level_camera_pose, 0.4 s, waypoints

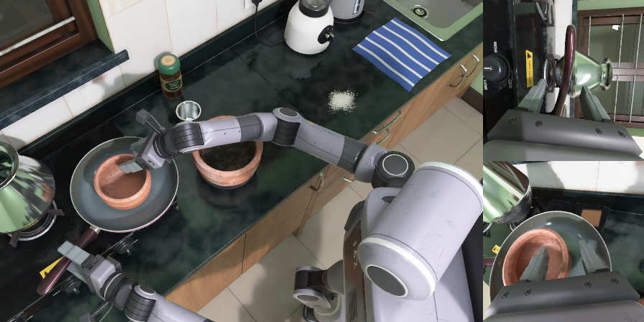R -250 990 586, -74 66 12, 27 14 95, 60. L -362 1008 327, -85 10 51, 2 -97 22, 66. Camera 1196, 3 86 51, 100 -3 0
R437747396426566512527514595060 L409752332415510551502403522066

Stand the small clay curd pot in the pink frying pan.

R454731392422561513527513595060 L428748324429504570511402517066
